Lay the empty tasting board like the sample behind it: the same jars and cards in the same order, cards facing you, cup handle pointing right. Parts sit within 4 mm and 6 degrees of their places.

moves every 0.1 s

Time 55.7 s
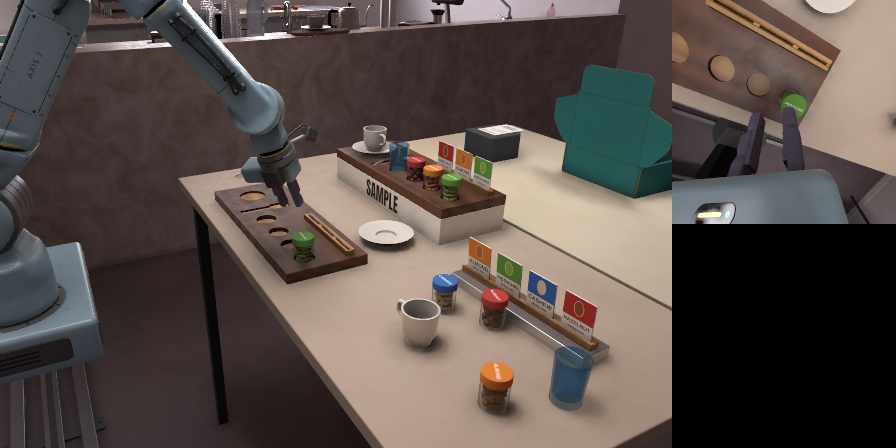C525 R481604499529593522585485450022e411499468

R502501500514543509500
R506503500512528506500
R512505502511513503500
R519508502512507501500
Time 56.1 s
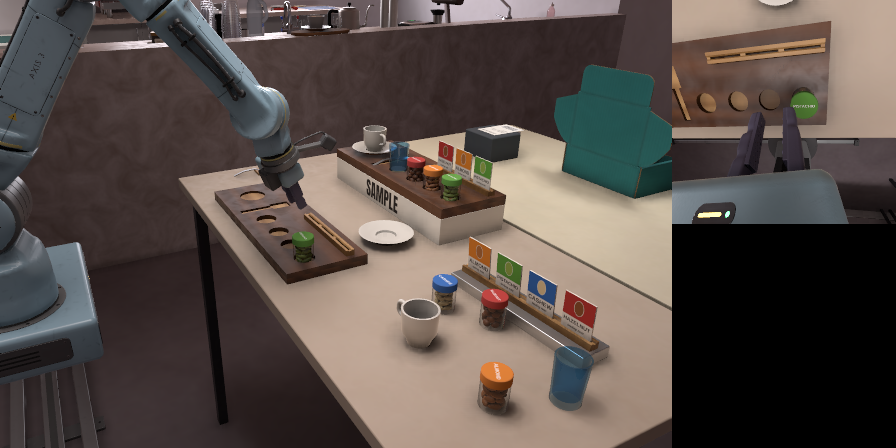C525 R483605500530592526556505417022e414501468

R524509503514507501500
R525510503516508502500
R525510503516507502500
R524509503516507503500
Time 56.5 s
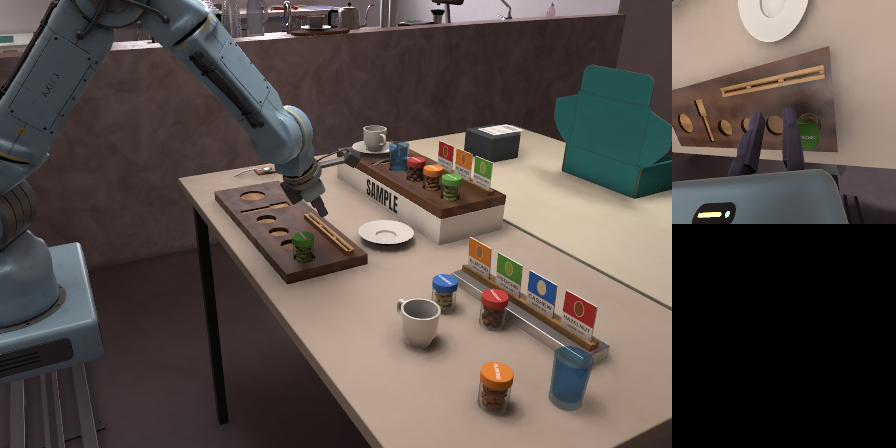C525 R494610501531585542546526415022e426508455

R524509503516506505500
R523509503516505507500
R522509503516505508500
R521508503515504509500
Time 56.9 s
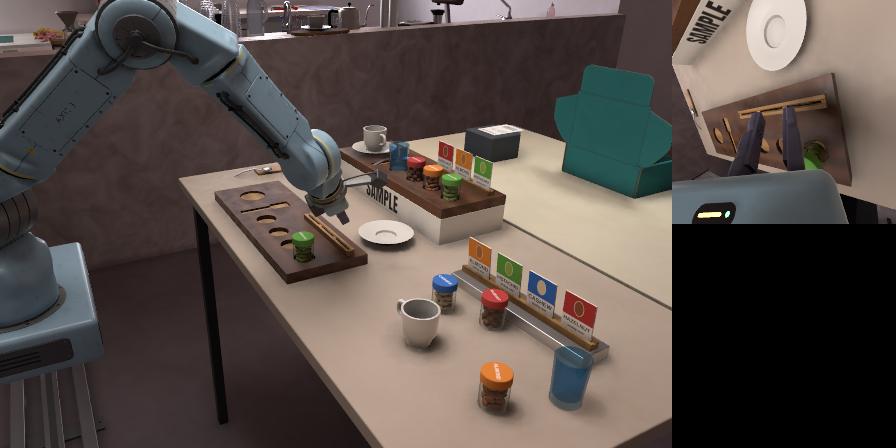C525 R504613502528576559534550420022e437519444

R521508502515504510500
R520508502514503510500
R519508502513503511500e520529490
R519508503512502513500
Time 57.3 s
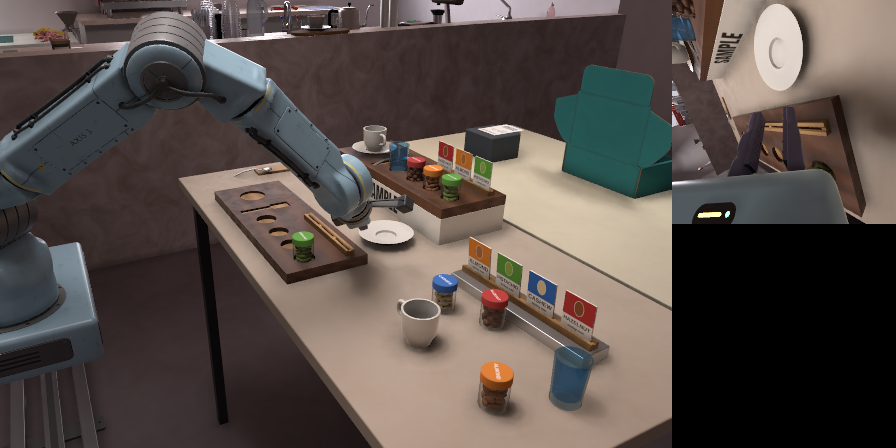C525 R513617503520566573521570431022e446531439

R519508503512501514500
R518508503512501513500
R517507502511501513500
R514506501509501511500
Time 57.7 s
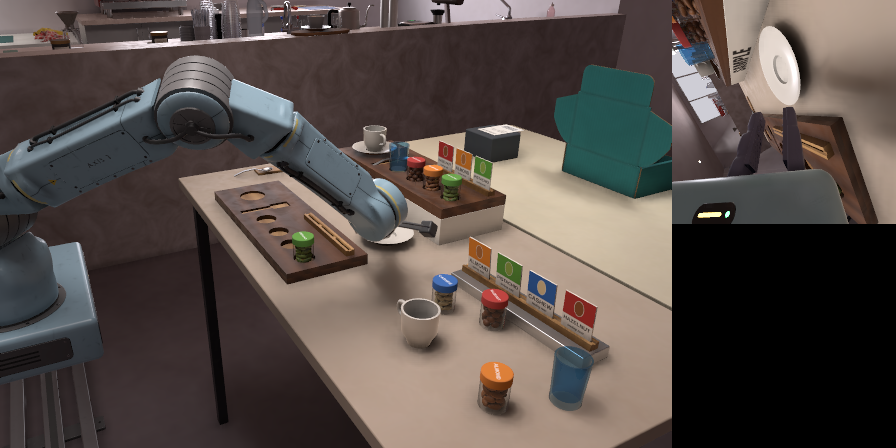C525 R521620504508555583504583445022e454545440

R510504501507501508500
R505502501
hold
hold
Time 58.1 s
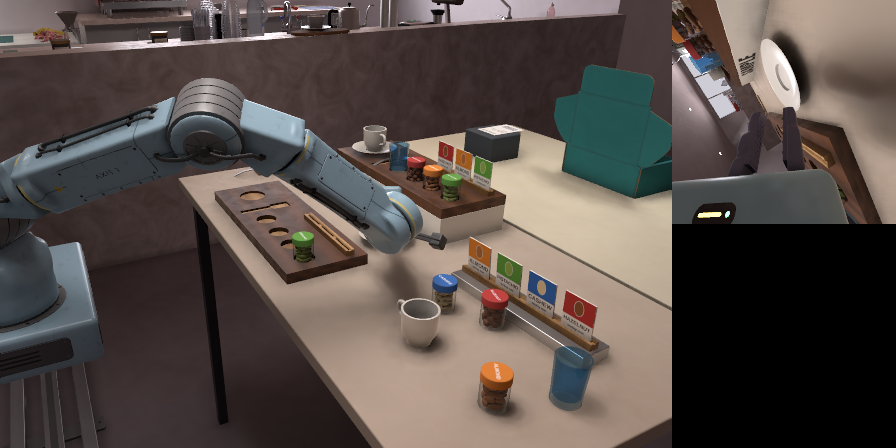C525 R524621505505550586497587450022e456551440

hold
R501513502
R501525506501500500500
R502527509
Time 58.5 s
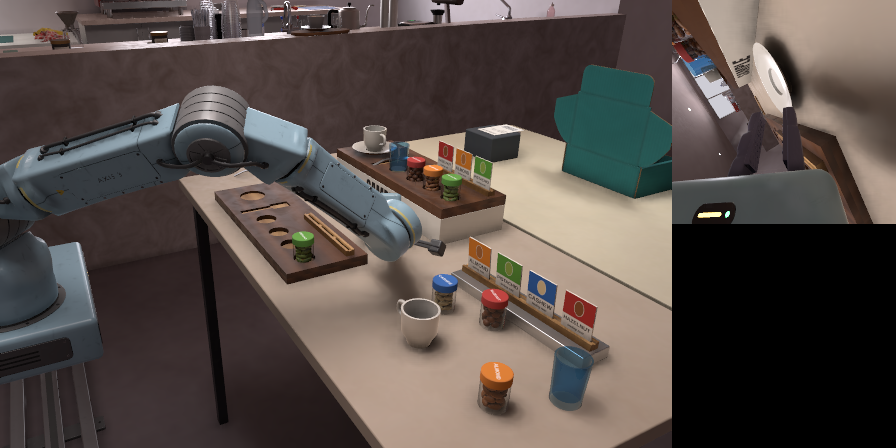C525 R524627506505550587497587450022e458555440

R501519511
R501510513
R501504513
R500500508
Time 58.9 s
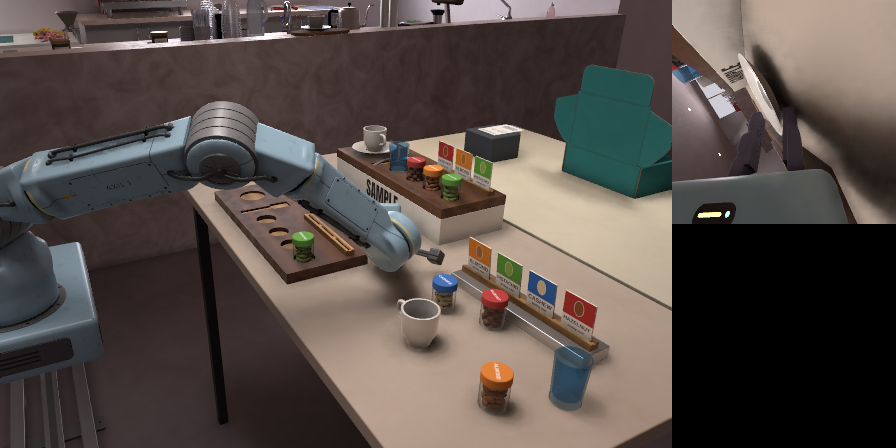C525 R524632511505549587497587451022e460559444

hold
hold
R500500500500500500478
hold
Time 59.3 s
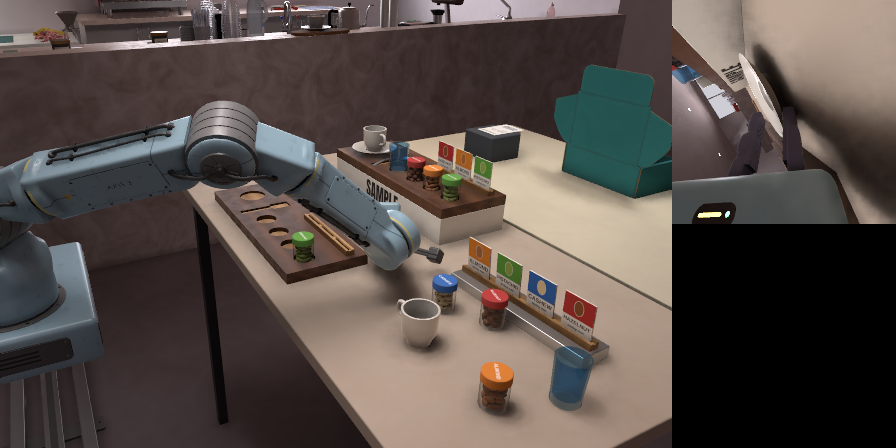C525 R524632512505549587497587451022e460559444

hold
hold
hold
hold
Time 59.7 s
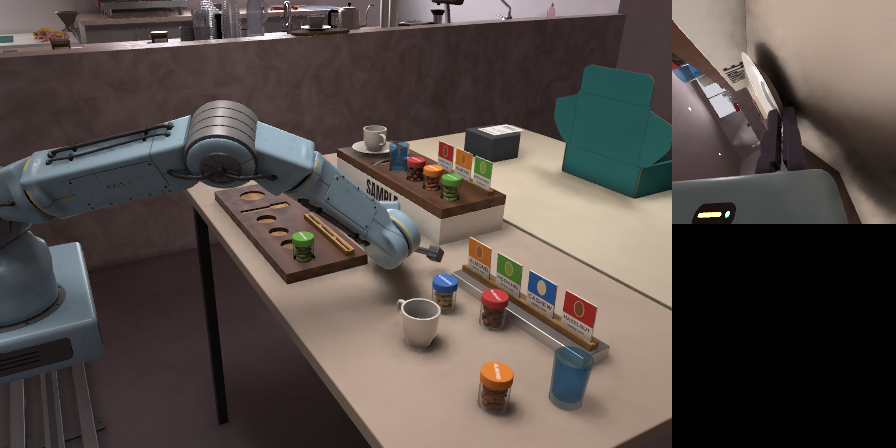C525 R524631512505549587498587451003e460559444

hold
hold
R500495499
R500488499
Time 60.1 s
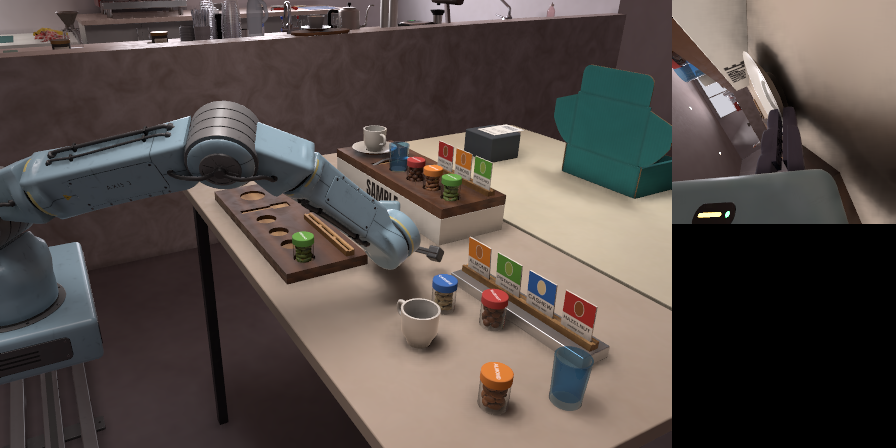C525 R524631512505549587497587451002e460558444

R500482500e496488499
R500484500
R501490499
hold
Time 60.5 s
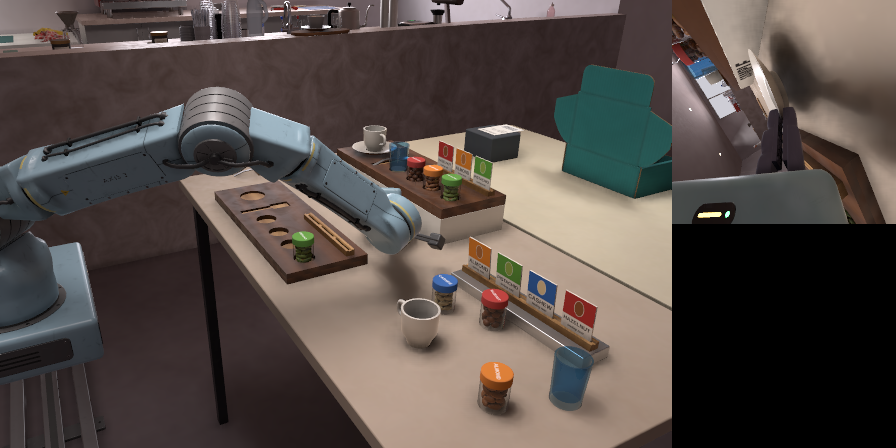C525 R524625512505550587497587450002e458554444

hold
hold
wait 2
B500505500
B500514500
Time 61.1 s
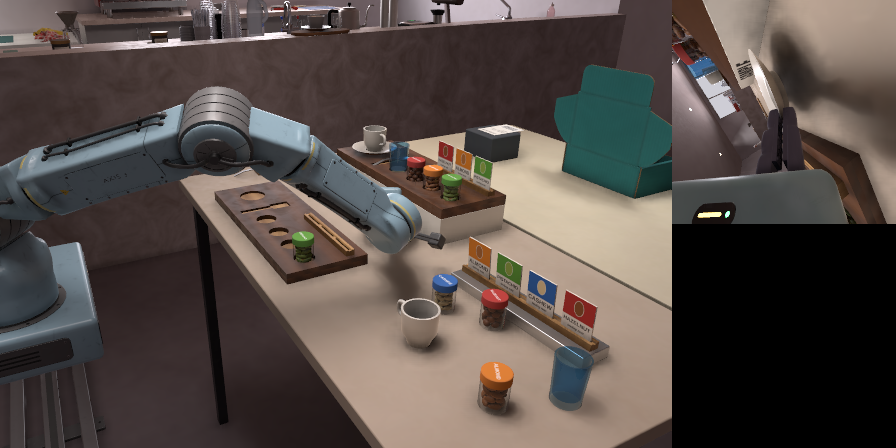C525 R524625512505549587497587451002e458554444

B500525500
B500535500
B499544500
B499551500
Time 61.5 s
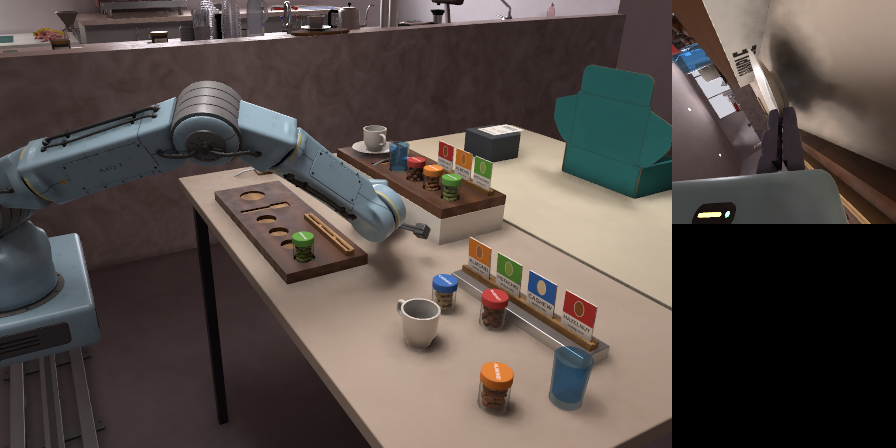C525 R518625525505550587497587451002e451554457

B500557501
R500500501 B500562501
B499564500
B499565500
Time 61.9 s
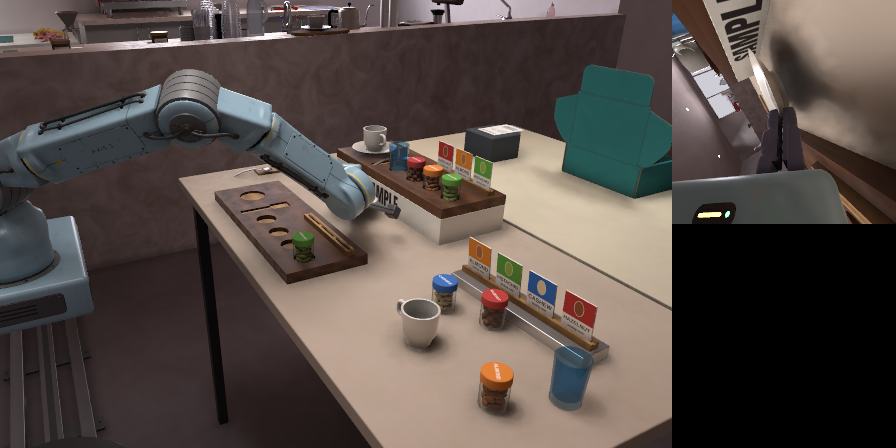C525 R506625549505550587497587450002e439554481

B500564500
B500562500
B499558500
B499552501
